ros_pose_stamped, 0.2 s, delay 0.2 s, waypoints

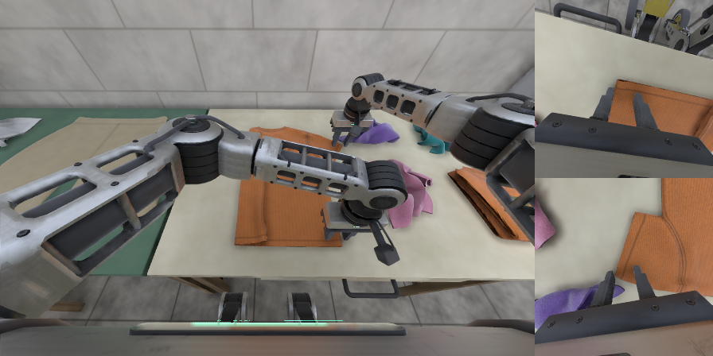R 614 -263 811, 10 0 -99, 1 100 0, 34. L 275 -172 809, 0 1 -100, 0 100 1, 34. Base. Head 0 52. Camera 115 0 1241, 62 0 -79, 0 -100 0
right_pose: {position: {x: 0.6145, y: -0.2630, z: 0.8109}, orientation: {x: 0.004, y: 0.999, z: 0.000, w: 0.051}}
right_gripper: {position: 0.0335}
left_pose: {position: {x: 0.2755, y: -0.1716, z: 0.8090}, orientation: {x: -0.002, y: -1.000, z: -0.003, w: 0.002}}
left_gripper: {position: 0.0345}
base: {forward: 0.0000, left: 0.0000, turn_left: 0.000}
head: {pan: 0.001, tilt: 0.907}

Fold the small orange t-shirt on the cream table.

right_pose: {position: {x: 0.6216, y: -0.2684, z: 0.7991}, orientation: {x: 0.004, y: 0.999, z: -0.002, w: 0.043}}
left_pose: {position: {x: 0.2730, y: -0.1759, z: 0.7969}, orientation: {x: -0.003, y: -1.000, z: -0.003, w: 0.002}}
head: {pan: -0.002, tilt: 0.906}
